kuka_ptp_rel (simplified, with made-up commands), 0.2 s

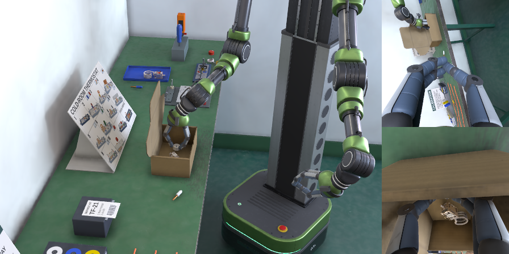R joints -12 6 79 -40 -63 -97, 575 -177 833, 20 8 -98, -56 83 -5, 21, tips 0 -19 145, 12 19 147, -12 19 146. L joints 36 48 27 24 -85 -130, 616 421 978, 8 -90 -43, 10 43 -90, 0, tips 0 3 144, 12 -5 146, -12 -5 146. Torso joints 739. Base. Camera 1848 1057 2068, -62 -56 -54, -67 74 0

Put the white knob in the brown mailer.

R: PTP_REL {A1 0.01, A2 0.18, A3 -0.53, A4 -0.12, A5 0.27, A6 0.25}
R: GRIP(6.0)
L: GRIP(0.5)
